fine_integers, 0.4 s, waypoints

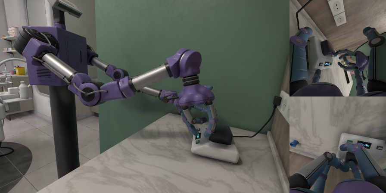R 783 -417 1008, 25 -17 -95, 79 60 10, 24, tips 0 31 133, 23 0 179, 0 75 179, -22 0 179. L 843 -205 1041, 46 -89 2, 35 20 92, 195, tips 0 110 179, 110 0 179, 0 -110 178, -110 0 179. Camera 592 -950 1254, -4 97 -22, 100 5 4
78299,-41711,100773,12838,25308,-634,2436,0,3086,13296,2255,-6,17906,-43,7482,17931,-2221,-6,17867,84296,-20503,104079,14012,6649,483,19540,0,10966,17890,10981,0,17880,28,-10990,17816,-10982,-1,17880

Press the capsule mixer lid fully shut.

78193,-41705,100735,12847,25412,-824,5149,0,-4074,17772,4975,-7,17849,-18,3312,17598,-4954,-6,17864,84077,-20460,104103,14078,6598,540,19540,0,10979,17881,10987,0,17877,406,-11754,17483,-10987,-1,17877
